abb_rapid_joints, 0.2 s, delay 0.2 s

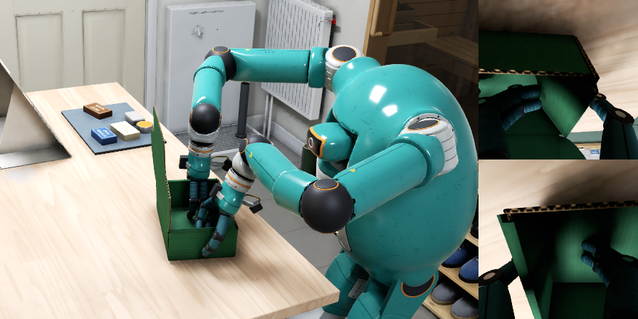R joints 88 43 -76 102 80 -86 -11, 451 -79 21, 8 -5 -100, 3 100 -5, 70, tips 0 -44 144, 12 43 145, -12 43 145. L joints 83 53 -75 122 57 -84 -2, 460 111 41, 44 2 -90, 2 100 3, 55, tips 0 41 145, 12 -31 131, -12 -31 132. Torso joints 477. Base. Camera 761 1395 900, -25 -86 -44, -97 24 7
T_ROB_R: MoveAbsJ [87.5,43.0,-75.9,101.6,80.4,-86.0,-11.2], vmax, fine, tool0;
T_ROB_R: g_MoveTo 70.0;
T_ROB_R: Set_thumb [0.0,-43.8,143.9];
T_ROB_R: Set_index [11.5,43.1,144.6];
T_ROB_R: Set_middle [-11.5,43.4,145.4];
T_ROB_L: MoveAbsJ [83.4,52.7,-75.4,121.7,56.6,-84.2,-2.2], vmax, fine, tool0;
T_ROB_L: g_MoveTo 54.8;
T_ROB_L: Set_thumb [0.0,41.0,145.4];
T_ROB_L: Set_index [11.5,-31.1,130.8];
T_ROB_L: Set_middle [-11.5,-30.7,132.5];
Set_torso [477.5];
Set_base [0.0,0.0,0.0];

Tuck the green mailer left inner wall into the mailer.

T_ROB_R: MoveAbsJ [87.6,41.6,-77.4,101.0,78.9,-86.5,-10.2], vmax, fine, tool0;
T_ROB_R: g_MoveTo 78.9;
T_ROB_R: Set_thumb [0.0,-43.8,144.5];
T_ROB_R: Set_index [11.5,59.6,146.3];
T_ROB_R: Set_middle [-11.5,42.9,145.8];
T_ROB_L: MoveAbsJ [82.5,53.8,-76.5,123.1,52.9,-83.4,-1.1], vmax, fine, tool0;
T_ROB_L: g_MoveTo 53.7;
T_ROB_L: Set_index [11.5,-29.6,131.4];
T_ROB_L: Set_middle [-11.5,-30.7,133.0];
Set_torso [476.5];
